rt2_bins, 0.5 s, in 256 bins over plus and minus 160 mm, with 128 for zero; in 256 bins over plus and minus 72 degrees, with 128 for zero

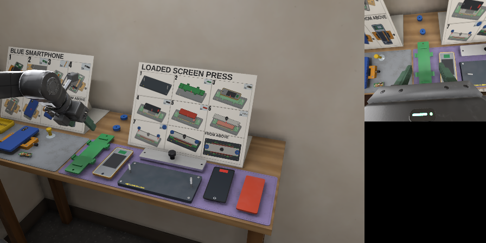R 487 62 141, 50 14 -85, 26 -96 0, 70. Base. Camera -33 -709 677, 69 50 -52, 57 -82 -3

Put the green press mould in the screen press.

0 127 128 123 128 128 128 93 128 128 128
